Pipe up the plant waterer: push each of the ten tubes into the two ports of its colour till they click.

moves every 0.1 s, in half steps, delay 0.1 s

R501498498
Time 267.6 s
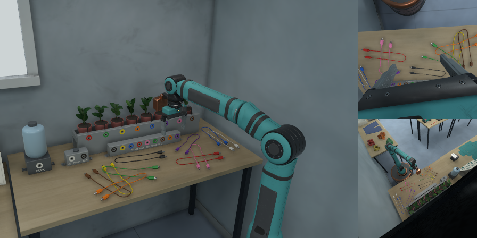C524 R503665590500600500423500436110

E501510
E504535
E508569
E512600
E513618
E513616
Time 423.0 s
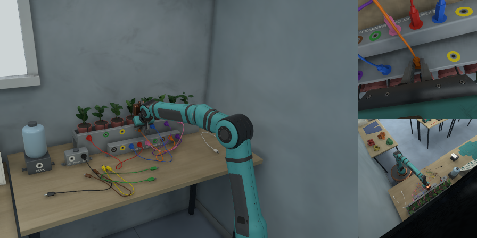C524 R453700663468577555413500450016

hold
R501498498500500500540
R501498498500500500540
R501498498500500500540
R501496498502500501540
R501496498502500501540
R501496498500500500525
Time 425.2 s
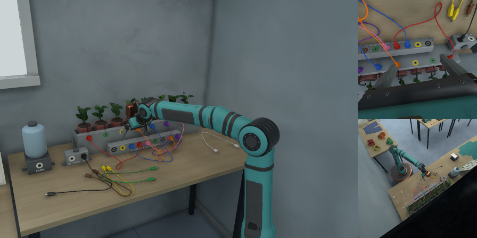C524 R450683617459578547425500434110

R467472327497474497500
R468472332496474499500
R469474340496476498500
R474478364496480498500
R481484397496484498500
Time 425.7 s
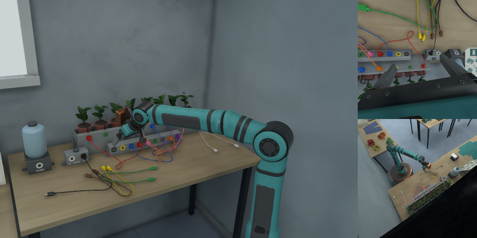C524 R443678584454580539437501422110

R489490433
hold
R497496485
hold
R502496499
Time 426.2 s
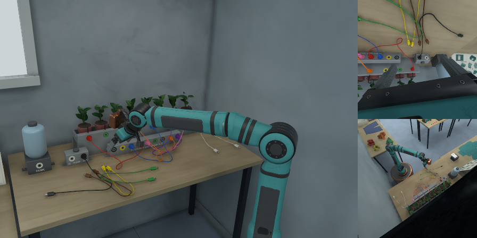C524 R440676570452581534442500418110

hold
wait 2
R503498500
R506498501
hold
hold
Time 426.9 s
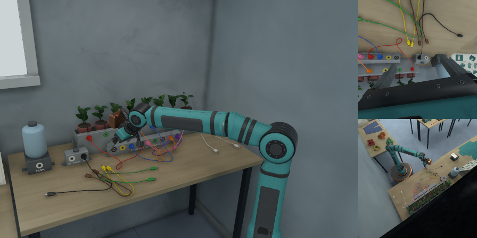C524 R440676570452581534443500418110

hold
hold
R507502503500510500460
R516508506501522502460
R530520511501546502460
R545530516501570502460
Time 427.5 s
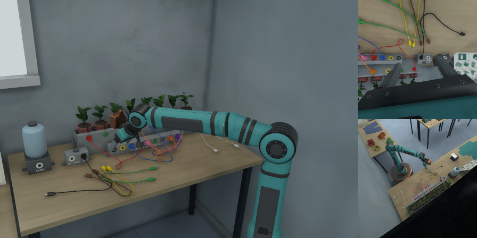C524 R441677571454581537437500422076

R557540520503590500461
R564546520504604501500
R569548521506610502500
R572548519506614501500
R575548516506614500500
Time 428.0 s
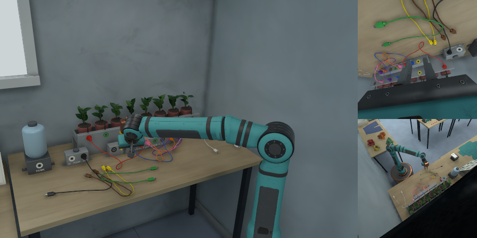C524 R452686575483580558404499473029

R575550513504614499500
R576550511504614498500
R575550507504616498500
R576550504503616495500
R573554502502614495500
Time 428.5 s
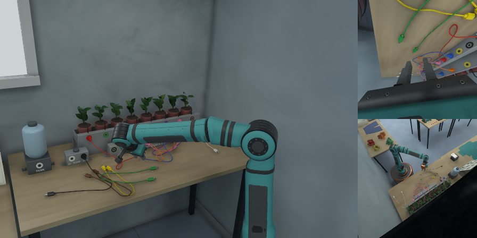C524 R467696577529578555412499548029

R567564499501608494500
R558572499502596496500
R541568497500568497500
R524556499499540497500
R512534499
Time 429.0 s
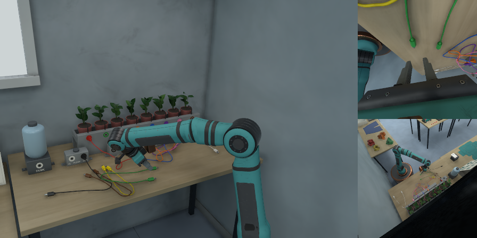C524 R478709577558577527459499591029

hold
hold
hold
hold
R503506499
R503514499
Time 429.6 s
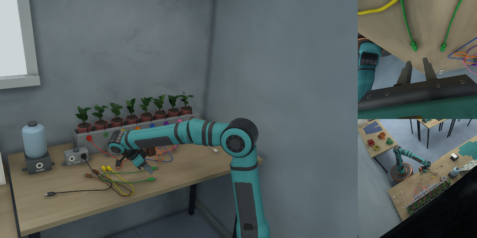C524 R478713577560576524463500593029

R503530497
R503542497
R503550499
R503552499499500502500
R503544499
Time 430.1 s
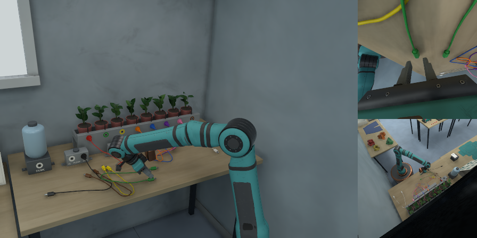C524 R478720577560576524463500593029

R503532499
hold
hold
hold
hold
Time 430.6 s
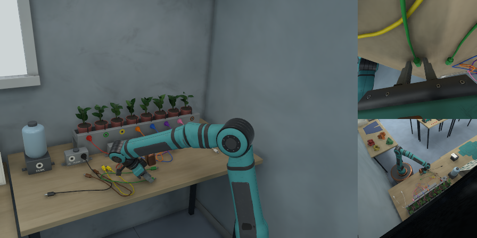C524 R478725577559577524463500593029

R502498501500500500471
hold
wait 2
R503496499
R503482499
R503464503500498500500
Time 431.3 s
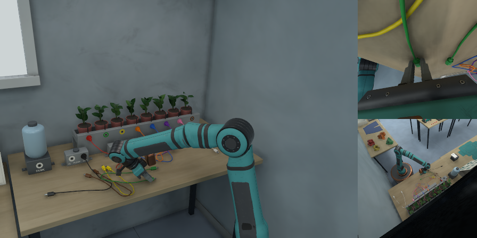C524 R478725577560577524463500593016

R504430521500488500500
R507404546500472500500
R512402592500444500500
R514416632500418500500
R517438664500398500500
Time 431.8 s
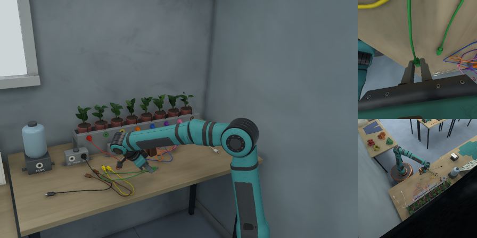C524 R479713583556577530452500588016

R515452680502388501500
R514458684503384503500
R514460680504382502500
R510464666504388503500
R510466652503396503500
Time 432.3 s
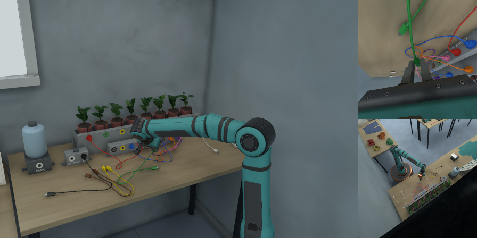C524 R481703616522578559406501534016

R508474635503408504500
R508488620502418502500
R506502607504428502500
R506522597504436503500
R502558578503450503500
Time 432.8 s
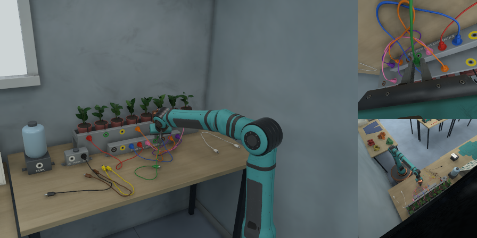C524 R482700643483578560404500472016

R501590558501466503500
R500592533502482501500
R500574516
R500540504
hold
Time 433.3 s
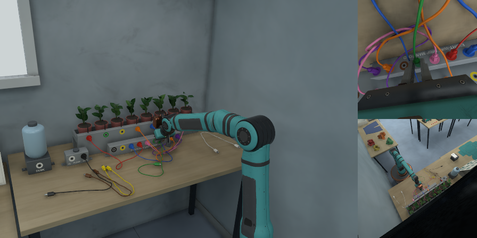C524 R482714654468577555413500450016

hold
hold
hold
hold
hold
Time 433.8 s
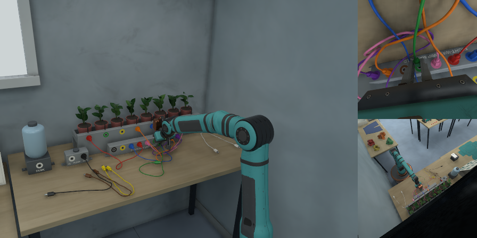C524 R482717655468577555413500450016

R499498497
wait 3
R498498499
R495498504
R492498509
R492498514
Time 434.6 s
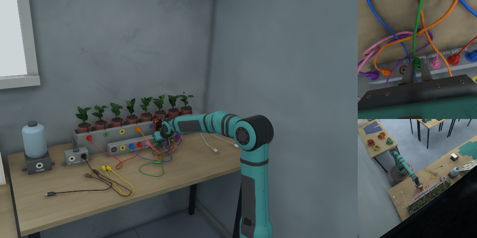C524 R482717655468577555413500450016

R490496517
R488496521502500501500
R485496526503500502500
R481496529507500504500
R480498530
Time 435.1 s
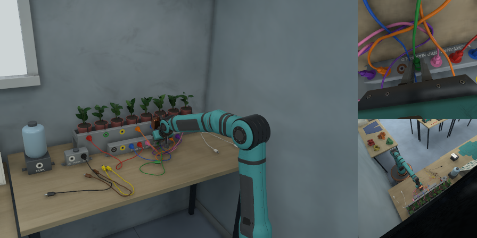C524 R480717658469577556413500450016

R482496527509498505500
R484496523
R493498508502498504500
R498498499499500502500
R499498497
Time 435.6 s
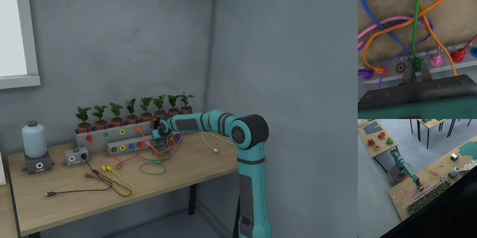C524 R479717660468577556413500450016

R499498497
hold
hold
R501496498500500500500
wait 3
R502496497500500500513
hold
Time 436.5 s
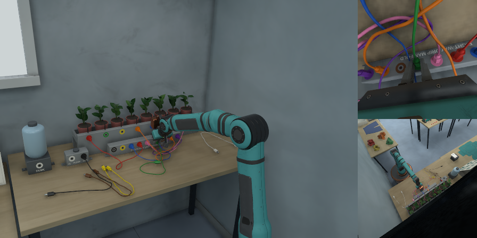C524 R479717660469577555413500450016

hold
hold
hold
R500488496
R503476490
R509448475502502501500
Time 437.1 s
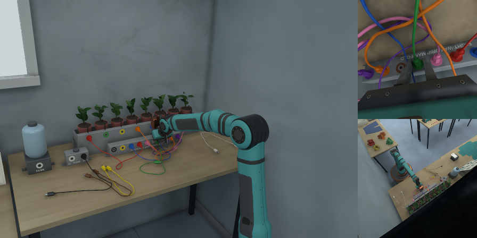C524 R479716659469577555413500450029

R517422459502506501500
R517412438500522500500
R513418420500538500500
R507438409500556500500
R500464405500568500500
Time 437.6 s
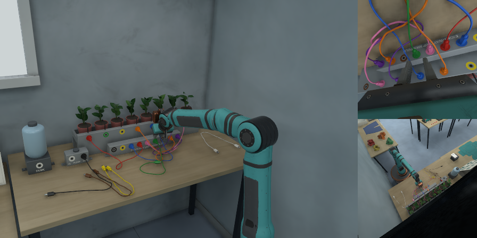C524 R482703649475577559408500461029

R495482404502576501500
R490498398500586500500
R488506387502596500500
R486508375500606498500
R484510365500610498500
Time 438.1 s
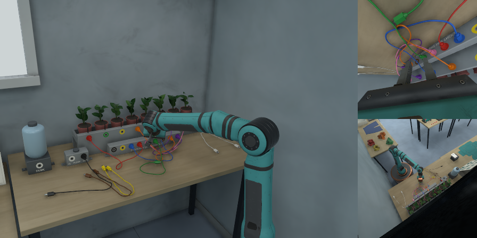C524 R480700629509577563401499516029

R482510362500610498500
R483512367499604498500
R485508384499590498500
R487508410499570498500
R494504441497546497500
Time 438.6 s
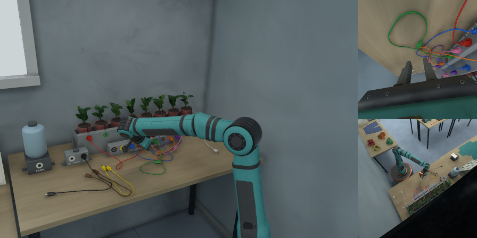C524 R477702605547577543434498575029

hold
hold
hold
hold
hold
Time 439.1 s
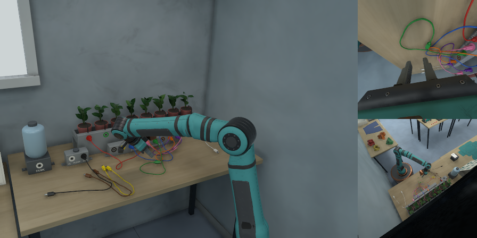C524 R476703599554576535446500584029

hold
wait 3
R507500512502506501495
R513502525502516501500
R523504553501532503500
R531510575499546502500
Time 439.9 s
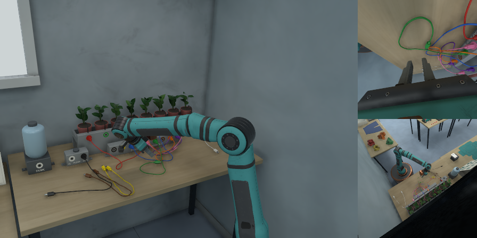C524 R477703601555576533449499586024

R536522591499556502500
R537540590500558500500
R528562566500544500500
R518578538
R509582514
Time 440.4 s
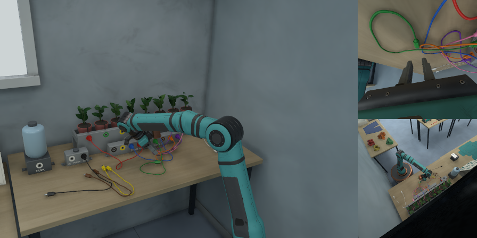C524 R483711617562577512481500598024

R504576503
R502560500
R502540500500500500500
R502522500
hold
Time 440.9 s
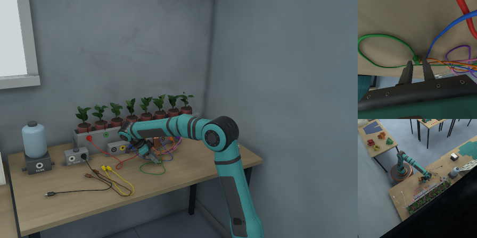C524 R483724618563577511483500599024

hold
hold
hold
R502498498500500500476
hold
hold
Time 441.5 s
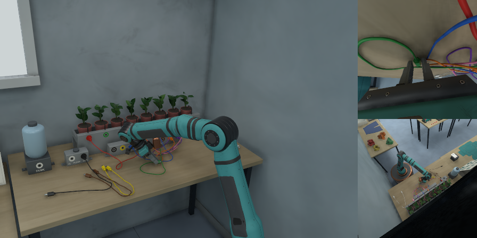C524 R483725618563577511483500599017

hold
R498492500
R490482498
R478462496
R461440491
R447418489
